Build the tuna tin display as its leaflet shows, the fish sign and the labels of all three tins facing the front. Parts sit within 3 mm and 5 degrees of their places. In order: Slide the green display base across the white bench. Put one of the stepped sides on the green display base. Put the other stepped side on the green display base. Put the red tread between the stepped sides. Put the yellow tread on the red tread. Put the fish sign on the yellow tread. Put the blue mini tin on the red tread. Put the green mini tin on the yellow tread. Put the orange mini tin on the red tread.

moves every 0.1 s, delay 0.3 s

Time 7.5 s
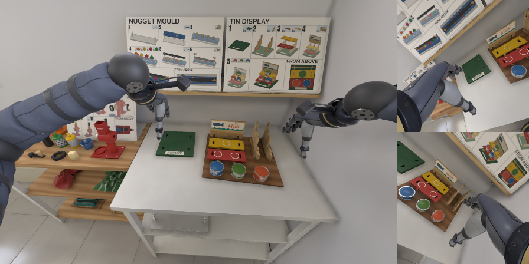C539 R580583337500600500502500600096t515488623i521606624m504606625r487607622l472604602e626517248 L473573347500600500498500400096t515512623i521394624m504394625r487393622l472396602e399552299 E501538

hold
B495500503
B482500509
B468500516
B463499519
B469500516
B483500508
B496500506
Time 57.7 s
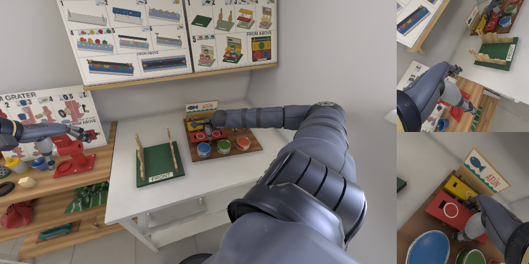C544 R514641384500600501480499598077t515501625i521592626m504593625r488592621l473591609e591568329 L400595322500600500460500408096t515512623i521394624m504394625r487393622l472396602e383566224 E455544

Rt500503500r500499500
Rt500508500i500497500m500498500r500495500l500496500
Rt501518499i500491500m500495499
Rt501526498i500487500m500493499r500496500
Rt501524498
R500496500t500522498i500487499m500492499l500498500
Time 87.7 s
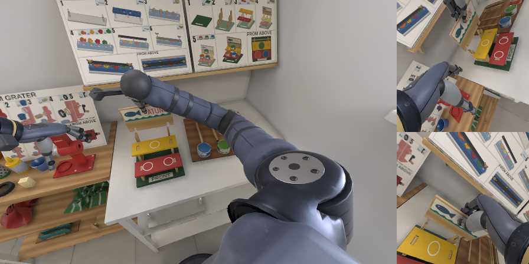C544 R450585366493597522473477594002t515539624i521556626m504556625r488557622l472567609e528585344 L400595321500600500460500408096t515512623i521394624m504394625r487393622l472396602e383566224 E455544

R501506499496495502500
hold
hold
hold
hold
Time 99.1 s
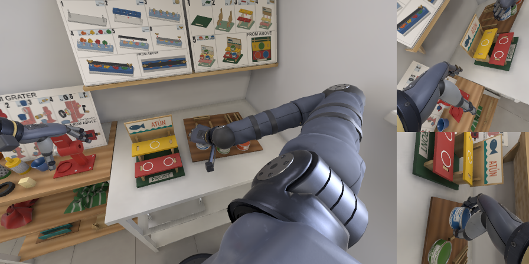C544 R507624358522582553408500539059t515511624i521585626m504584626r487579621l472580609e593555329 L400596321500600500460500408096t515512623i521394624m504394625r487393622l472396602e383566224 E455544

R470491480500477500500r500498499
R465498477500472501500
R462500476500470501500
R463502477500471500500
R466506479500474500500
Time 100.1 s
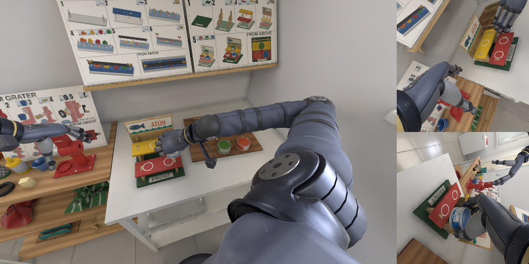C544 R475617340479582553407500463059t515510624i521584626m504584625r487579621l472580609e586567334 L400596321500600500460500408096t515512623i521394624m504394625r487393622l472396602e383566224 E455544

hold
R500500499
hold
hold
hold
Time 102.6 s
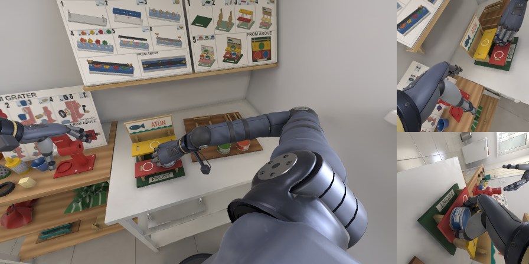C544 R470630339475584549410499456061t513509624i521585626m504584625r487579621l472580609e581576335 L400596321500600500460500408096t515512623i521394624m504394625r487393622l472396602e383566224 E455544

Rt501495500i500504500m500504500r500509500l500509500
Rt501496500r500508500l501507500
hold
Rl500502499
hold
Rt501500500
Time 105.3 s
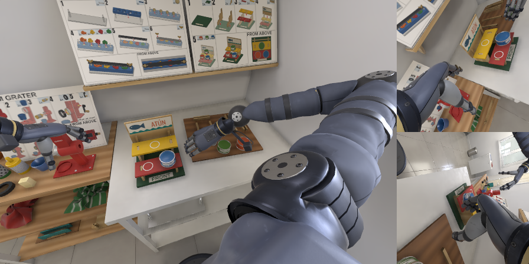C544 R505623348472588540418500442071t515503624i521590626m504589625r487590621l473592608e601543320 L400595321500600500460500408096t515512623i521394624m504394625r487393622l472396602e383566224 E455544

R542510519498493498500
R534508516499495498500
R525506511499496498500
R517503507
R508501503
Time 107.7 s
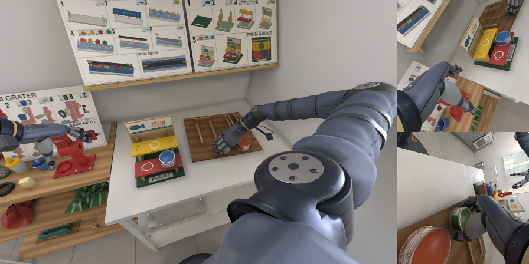C544 R534641365470591530429500430074t515503624i521591626m504591625r487592621l473592608e601550320 L400596321500600500460500408096t515512623i521394624m504394625r487393622l472396602e383566224 E455544

Rt500506500i500493500m500495500r501495500l500495501
Ri500491500
Ri500496500m500495500r500495500l499495501
Rt500505500i500497500m500495500r500495500l499500499
Rt500505500m500499500r500494500l499499499
Rt501515499i500492499m500497499l499500498
Rt501524497i499488499m500495499
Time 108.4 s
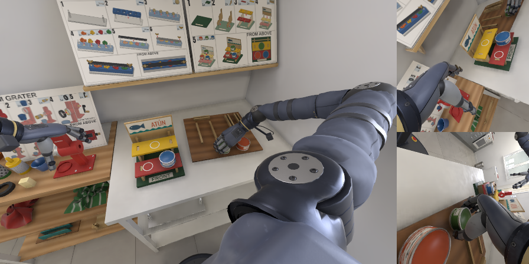C544 R534641365470591530429500430063t515508624i521585626m504586625r488587621l473583611e601550320 L400596321500600500460500408096t515512623i521394624m504394625r487393622l472396602e383566224 E455544

Rt501525497i499486499m500494499
R500496500i499484498m500492499r500497500l500499499
R500490500t501520497i500486499r500496500l500498500
R500482500t501516498i500488499m500493499
R499475499t501514499i500490500m500495500r500498500
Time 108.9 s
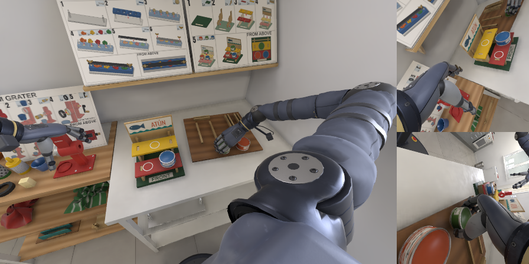C544 R534641365470591530429500430058t515512624i521585625m504585625r488581622l472582609e601550320 L400596321500600500460500408096t515512623i521394624m504394625r487393622l472396602e383566224 E455544

R496475498t501512499i499492500m500496500
R491481498t500510499r500499500
R484487497500499500500
R476490496500498500500
R469490495500497500500t500512499
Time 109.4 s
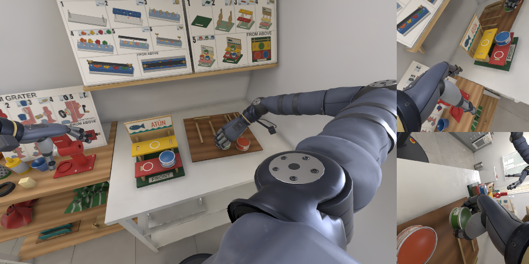C544 R533631364470590530429500430059t516511624i521584626m504585625r488579622l473580609e604547316 L400596322500600500460500408096t515512623i521394624m504394625r487393622l472396602e383566224 E455544

R462487493499497500500
R453482492500497500500
R443479490500496500500
R438477489500495501500
R436476489500495501500
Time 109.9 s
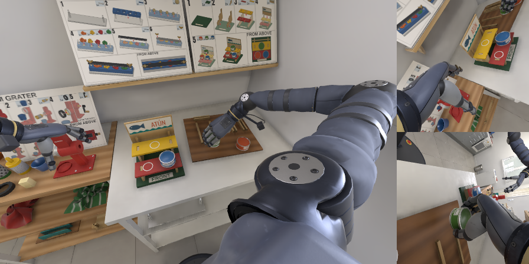C544 R517625362469591528432500427059t515510624i521584626m504584625r488579622l473580609e601549320 L400596321500600500460500408096t515512623i521394624m504394625r487393622l472396602e383566224 E455544

R436476489500495500500
R436476489500495500500
R440479489500496501500
R447484490500496501500
R455495492500496500500e461509517
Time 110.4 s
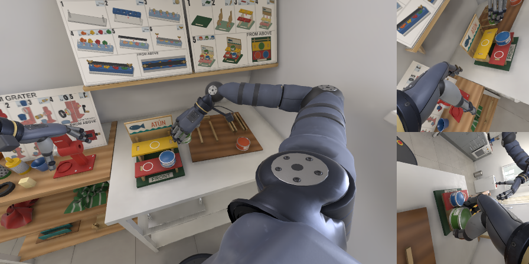C544 R484613357467591526439500421059t515510624i521584626m504584625r488579622l473580609e587559334 L400596321500600500460500408096t515512623i521394624m504394625r487393622l472396602e383566224 E455544

R463509493500497500500e465507513
R473517495e474508508
R484517497501499501500t499512499i500492499
R492511498
R498505499
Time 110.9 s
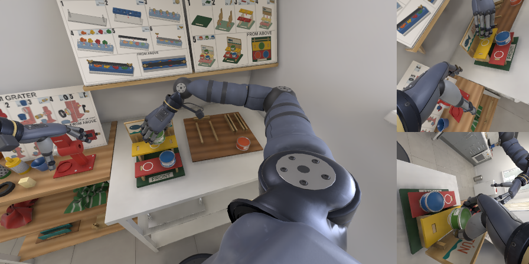C544 R459610352465591523444500417059t515510624i521584626m504584625r488579622l472580609e564565345 L400595321500600500460500408096t515512623i521394624m504394625r487393622l472396602e383566224 E455544

hold
R500499500500500500500t500510500i500493500m501497500
Ri500494500
Rt500509500
Rt500511499i500493500
Rt500514499i499492500m500496500
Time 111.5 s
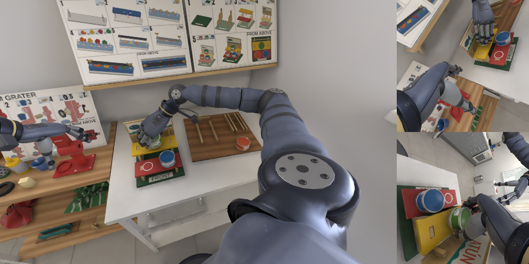C544 R456614352465591524444500417059t514510624i521584625m504584625r488579622l472580609e560567346 L400595321500600500460500408096t515512623i521394624m504394625r487393622l472396602e383566224 E455544

Rt501515498i499491499m500496499
hold
Rt501514499
R500501500t500512500i500493500
R500504502500502500500t500510500i500494500m500497500
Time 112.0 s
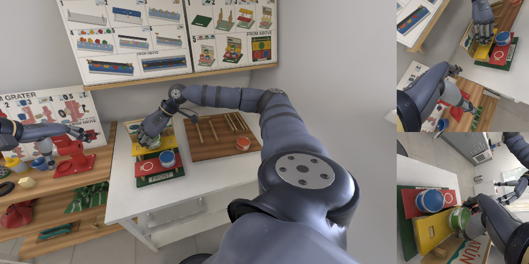C544 R455614352465591523444500417059t515510624i521583625m504584625r488579622l472580609e560567346 L400595321500600500460500408096t515512623i521394624m504394625r487393622l472396602e383566224 E455544

R500507503500503500500
R500509503500503500500t501512499i499492500
R500509502t501514498i499491499m500496499
R500507501t501515498m500495499
R500504500
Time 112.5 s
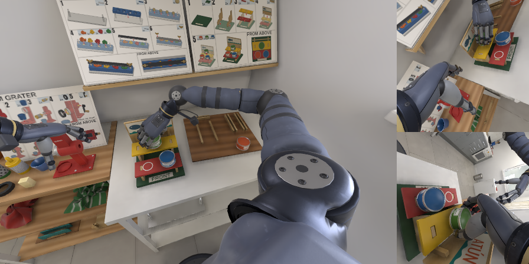C544 R455616353465591524442500418059t515510625i521584625m504584625r488579622l472580609e560568346 L400595321500600500460500408096t515512623i521394624m504394625r487393622l472396602e383566224 E455544

Rt501513499i500492500m500496500
Rt500511500i500493500m500497500
Rt500510500i500494500
Rt500509500
Rt501510500
Rt501513499i499492500
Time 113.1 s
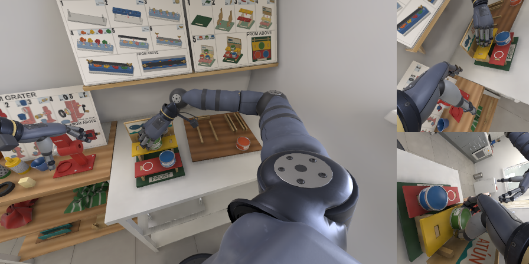C544 R455619353465590525441500419059t515510624i521584625m504584625r488579622l472580609e560569346 L400595321500600500460500408096t515512623i521394624m504394625r487393622l472396602e383566224 E455544

Rt501514499m500496500
Rt501515498i499491499m500496499
hold
hold
Rt500507500i500496500m500498500
Rt500500501i500500501m500500501r500500501
Rt500498500i500502500m500502500r500502500l500502500
Rt500498500i500503500m500503500r500503500l500503500
Rt500497500i500504500m500504500r500505499l500504500
Rt500495500i500504500m500504500r500509500l500509500
Rt500496500r500509500l500509499
Rr500506500
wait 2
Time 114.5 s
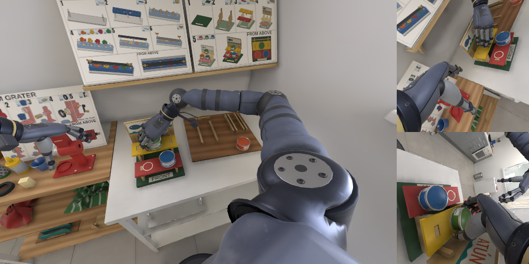C544 R455619353465591525441500419068t515506625i521588626m504589626r488584622l472586609e560569346 L400595321500600500460500408096t515512623i521394624m504394625r487393622l472396602e383566224 E455544

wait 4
R501496499
R504491497
R507484495
R509478494
R512479495499500500500
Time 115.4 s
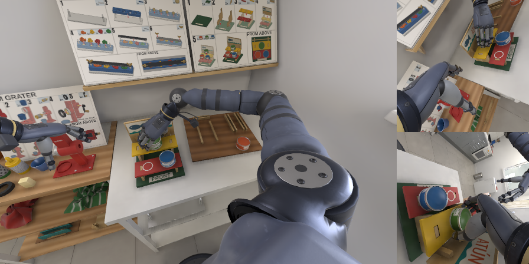C544 R456618353465591525441500419071t515503624i521590625m504590625r487590622l472592608e560569346 L400595321500600500460500408096t515512623i521394624m504394625r487393622l472396602e383566224 E455544

R516488498499498499500
R521497503498496497500
R525502506498495496500
R532504508498494496500
R542506509498493495500
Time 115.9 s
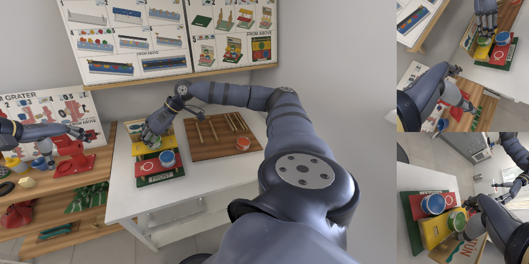C544 R462610351466591523443500418071t515503624i521590625m504590625r487590622l472592608e566565345 L400595322500600500460500408096t515512623i521394624m504394625r487393622l472396602e383566224 E455544

R552508511498492494500
R560509513497491493500
R564510514497490492500
R566510515497490491500
R566510515497490491500
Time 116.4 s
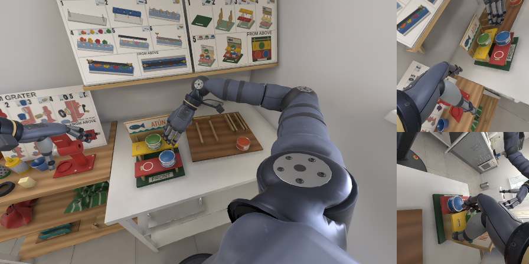C544 R484613356471594516454501411071t515503624i521590625m504590625r487590622l472592608e576563341 L400595321500600500460500408096t515512623i521394624m504394625r487393622l472396602e383566224 E455544

R566510515497490491500
R566510514498490491500
R567510514498489491500
R564510514497490492500
R557510513497491492500
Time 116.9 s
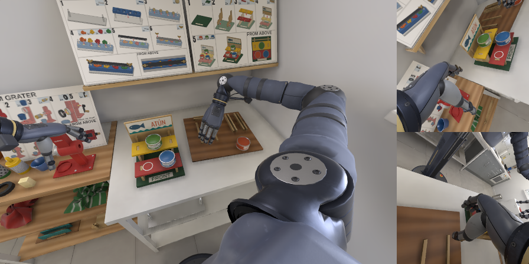C544 R520618363483598507471501404071t515503624i521590625m504590625r487590622l472592608e587558334 L400595321500600500460500408096t515512623i521394624m504394625r487393622l472396602e383566224 E455544

R549512511498492492500
R542516509499493493500
R532517507500494494500
R520515504500496496500
R510510502500498498500
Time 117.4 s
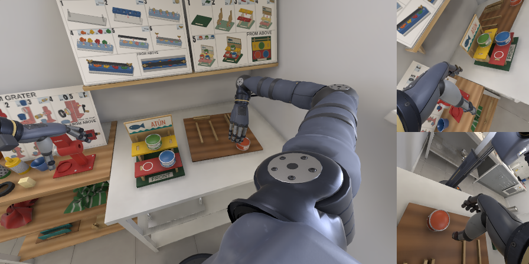C544 R550623369495600500487500401071t515503624i521590625m504590625r487590622l472592608e591556330 L400595321500600500460500408096t515512623i521394624m504394625r487393622l472396602e383566224 E455544

R504505501500499499500
hold
hold
hold
hold
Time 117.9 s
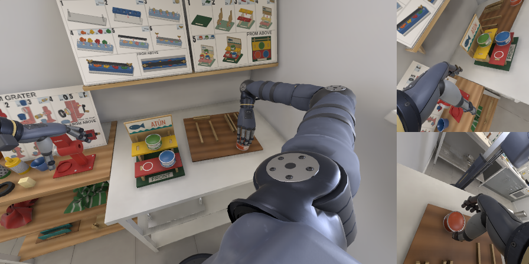C544 R558629370500600500493499400071t515503624i521590625m504590625r487590622l472592608e591557331 L400595321500600500460500408096t515512623i521394624m504394625r487393622l472396602e383566224 E455544

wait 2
R500506500501501500500t500499500i500502500m500501500r500501500l500501500
R500513500501502500500
R500518500500502500500
R500520500r500501500
R500519500
R500515500
R500508500
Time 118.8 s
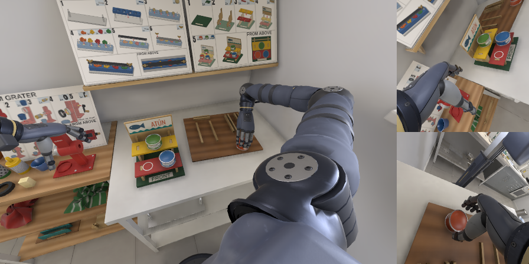C544 R558634370500600500491500400074t515503624i521591625m504591625r487591622l472592608e590558331 L400595322500600500460500408096t515512623i521394624m504394625r487393622l472396602e383566224 E455544

hold
R500500499
hold
hold
hold
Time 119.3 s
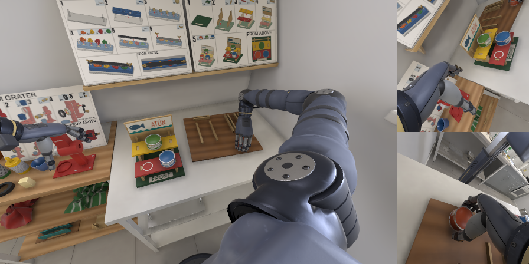C544 R558640370500600500490500400074t515502624i521591625m504591625r487592622l472592608e588561332 L400595321500600500460500408096t515512623i521394624m504394625r487393622l472396602e383566224 E455544

hold
Rt500505500i500495500m500495500r500495500l500495501
Rl500495501
Rm500495500r500495500l500496500
Rt500504500i500495500m500495500r500495500l499500499
Rt500504500i500495500l499502499
Rt501500500i500501500m501500500r500495500l499501498
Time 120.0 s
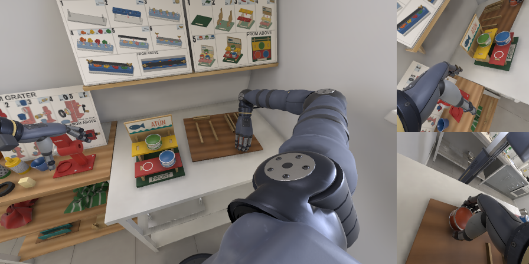C544 R558640370500600500490500400066t515506624i521587625m504586625r487587622l473584611e589561332 L400595321500600500460500408096t515512623i521394624m504394625r487393622l472396602e383566224 E455544

Rt501509500i500497500m501498500r500496500l499500498
Rt501519498i500492499m500495499
Rt501526497i500487499m500493499
Rt501523497m500492499
R500496500t501521497i499487499m500490498r500496500l500497500
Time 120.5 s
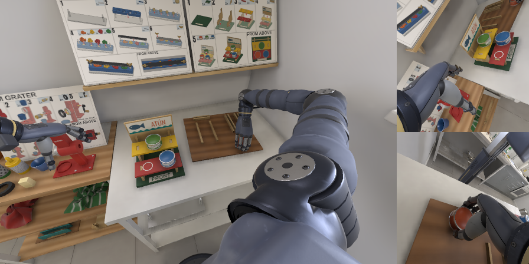C544 R558640370500600500490500400060t515510625i521584626m504585626r487581622l473582610e589561332 L400595321500600500460500408096t515512623i521394624m504394625r487393622l472396602e383566224 E455544

R500489500t500516498i499489499m500492499
R500481500t500513499i499491500m500493499r500497500
R500474499t500511499i500493500
R496475498500501500500t500509499i500494500m501494499
R490483496500502500500
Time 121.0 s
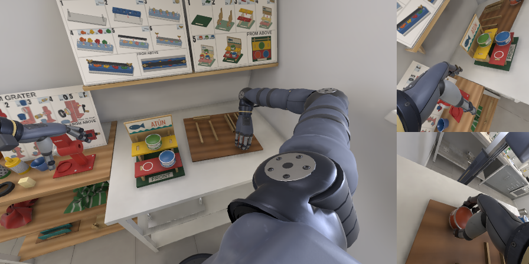C544 R558637370500600500490500400058t515511624i521584625m504584625r487577622l472580609e589560332 L400595321500600500460500408096t515512623i521394624m504394625r487393622l472396602e383566224 E455544

R481491493500503500500t499509500
R475495490500504500500i500495500
R467495485500505500500
R459493480500506500500t500511499
R450491476500506500500t501514499i500494500
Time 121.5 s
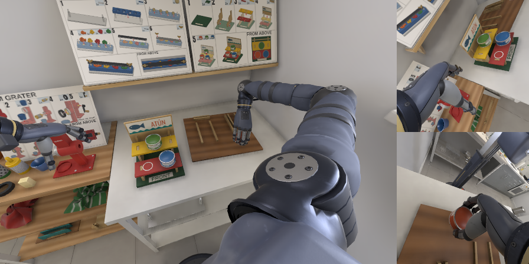C544 R553628368500600500487500401059t515510624i521583625m504584625r487577622l472579609e591557330 L400595321500600500460500408096t515512623i521394624m504394625r487393622l472396602e383566224 E455544

R442490472499507500500t501515498i500493499m500494499
R437490470499508501500t501514499
R436490469500508501500t501513499
R437489469500508500500t500511499i499495500m500495500
R437489469500508500500t500509500i499496500e472512516
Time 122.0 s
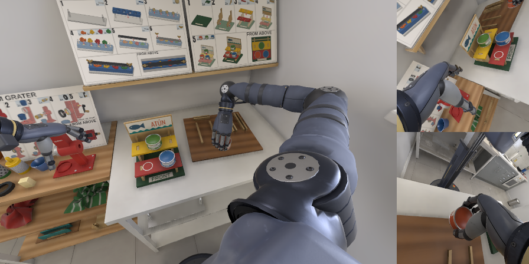C544 R527624356501600500476500403058t515510624i522583625m504584625r487577622l472579609e588559333 L400595321500600500460500408096t515512623i521394624m504394625r487393622l472396602e383566224 E455544

R436490469500509501500t500507500m500496500e469512516
R436490470500509501500i500496500m500495499e464513516
R436490470500508501500t500509499e457514516
R436489469500508501500t500511499i500495500m500495499e454514514
R439493473500508501500t500512499i500494500e454513511
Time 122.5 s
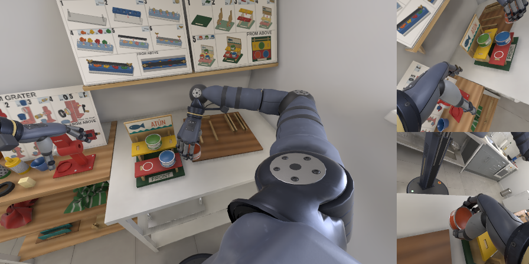C544 R493619340501600500461501408059t515509625i521583625m504584626r487577622l472579609e575566340 L400595321500600500460500408096t515512623i521394624m504394625r487393622l472396602e383566224 E455544

R444498481500507501500e454510508
R452508492500506500500t500510500i500495500e458509505
R459518504500506501500t500509500
R470523511500504501500i499496500
R482518511500502501500
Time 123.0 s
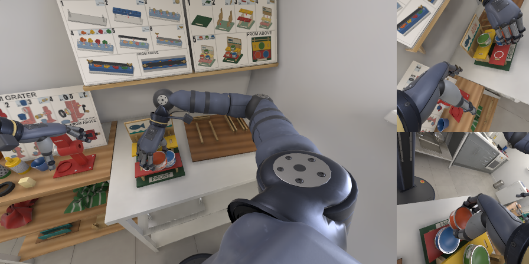C544 R462616328501600500449500414059t515510624i522583625m504584625r487577622l472579609e551573348 L400595322500600500460500408096t515512623i521394624m504394625r487393622l472396602e383566224 E455544

R491511508t500511499i499495499
Rt500512499i500494499
Rt500513499i500494500m500494499
Rt500512499
R500500500500501500500t500510499i500495500m500495499
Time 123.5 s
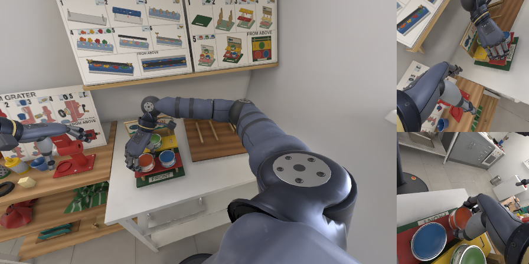C544 R450624332500600500445500416059t515510625i521583625m504583625r487577622l472579609e539577347 L400595321500600500460500408096t515512623i521394624m504394625r487393622l472396602e383566224 E455544

hold
Rt500509500
Ri500496500
Rt500509500m501496500
hold
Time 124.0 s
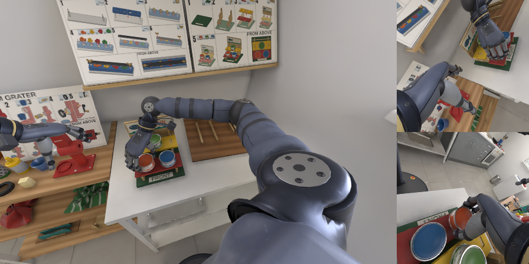C544 R450624332500600500444500417059t515510624i521583625m503583625r487577622l472579609e539577347 L400595321500600500460500408096t515512623i521394624m504394625r487393622l472396602e383566224 E455544

Rt500512499i500495500m500495500
R500501501t500513499i499494500m500494499
R500504502500500499500
R499507503500501499500t500511499
R499508503500501499500
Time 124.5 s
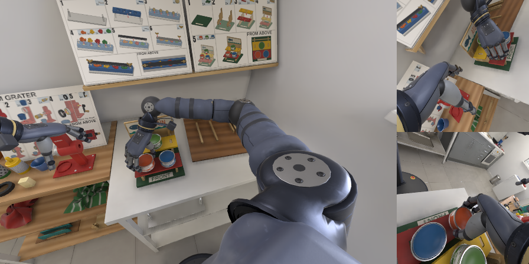C544 R450625332500600500444500417059t515510625i522583626m504584626r487577622l472579609e539577347 L400595321500600500460500408096t515512623i521394624m504394625r487393622l472396602e383566224 E455544

R500507502t500510499i500495499m500495499
R500506500
R500504500
Rt500509499i500496500
Rt500508500m501496500
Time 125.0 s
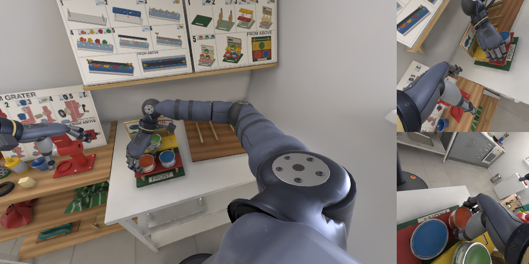C544 R450628333501600500444500417059t515510624i521583625m504583626r487577622l472579609e538579347 L400595321500600500460500408096t515512623i521394624m504394625r487393622l472396602e383566224 E455544

Rt500507500i500497501
Rt500506500i500497500m500497500
Rt500507500m500496499
Rt500510499i500495499m500495499
Rt500511499
hold
Rt500509499i499496500
Rt500508500i499497500m500496499
Rt500504500i500498500m500498500
Rt500501500i501500500m500499500
Rt500499500i501501500m500502500r500502500l500502500
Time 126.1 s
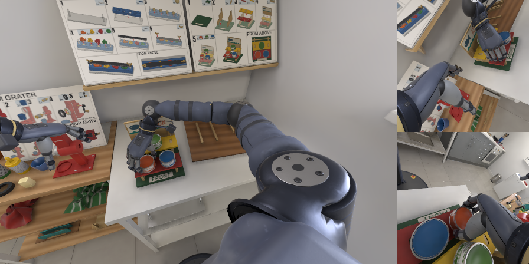C544 R450629333501600500444500417059t515509624i521583625m504583625r487577622l472579609e538579347 L400595321500600500460500408096t515512623i521394624m504394625r487393622l472396602e383566224 E455544

Rt500497500i500503500m500503500r500503500l500503500
Rt500496500i500504500m500504500r500505500l500505500
Rt500495500i500506500m500505500r500510500l500509500
Rt500497500i500504500r500511500l501508500
Ri499502500
Rl500502499
hold
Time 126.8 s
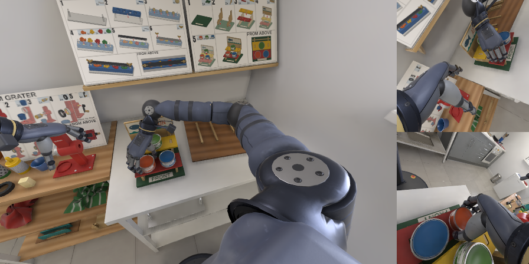C544 R450629333501600500444500417068t515505624i522588625m504588625r487582622l472586609e538579347 L400595321500600500460500408096t515512623i521394624m504394625r487393622l472396602e383566224 E455544

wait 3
Rt500501500
hold
hold
R500497500
R500493500
R500485500
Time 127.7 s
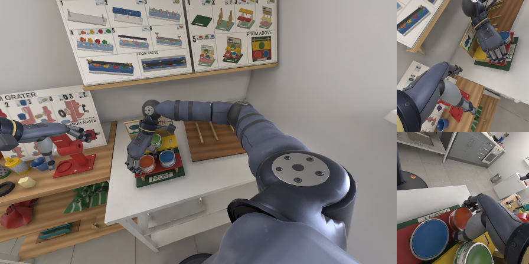C544 R450629333501600500444501417071t515504624i521590625m504590625r487590622l473588609e538579347 L400595321500600500460500408096t515512623i521394624m504394625r487393622l472396602e383566224 E455544

R500478499
R502476497500501500500
R505480494500502500500
R512486488500503500500e515491502
R521491481500506500500e526490501
